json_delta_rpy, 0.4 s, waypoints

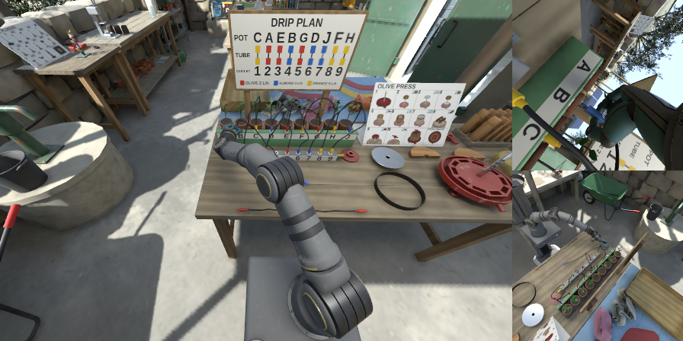R 699 255 983, 76 -60 -24, 62 78 0, 1, tips 15 29 89, 16 47 91, 5 38 53. Base. Head 1 50. Camera 17 161 1491, 64 1 -77, 2 -100 0

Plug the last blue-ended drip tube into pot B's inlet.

{"arm": {"position": {"x": 48.8, "y": -8.7, "z": -6.2}, "rotation": {"roll": -4.5, "pitch": -5.5, "yaw": 0.0}, "grip": 0.00, "thumb": {"thumb_x": 1.2, "thumb_y": 14.8, "thumb_z": -7.7}, "index": {"index_x": 2.6, "index_y": -13.8, "index_z": -9.6}, "middle": {"middle_x": 0.0, "middle_y": 0.1, "middle_z": 0.0}}, "base": {"forward": 0.0, "left": 0.1, "turn_left": 0.0}}
